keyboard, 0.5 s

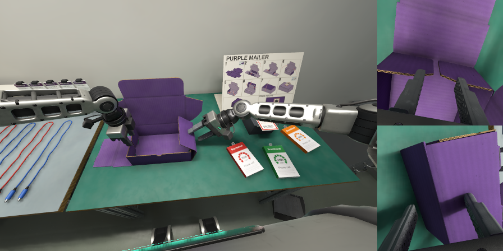R 31 440 320, -78 62 -7, -62 -78 -6, 64. L -242 437 300, -1 100 6, -8 -6 100, 41. Base. Head -9 50. Camera 522, 0 76 65, 100 0 0

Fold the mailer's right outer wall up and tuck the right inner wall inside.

R> a35 r2 s3 i1 l9 z14 L> z2
